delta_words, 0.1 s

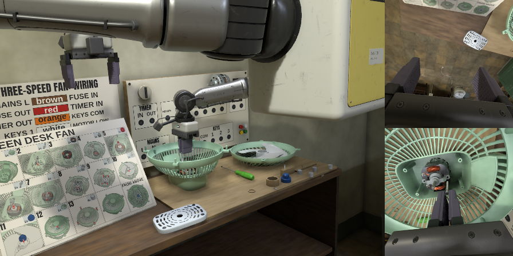R -43 302 1103, -4 100 0, -58 -3 82, 5. L -232 29 748, 0 100 0, 78 0 62, 94. Base. Camera 431, -1 20 98, 100 6 0

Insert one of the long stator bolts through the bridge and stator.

R left 1 down 15 close 5 L right 0
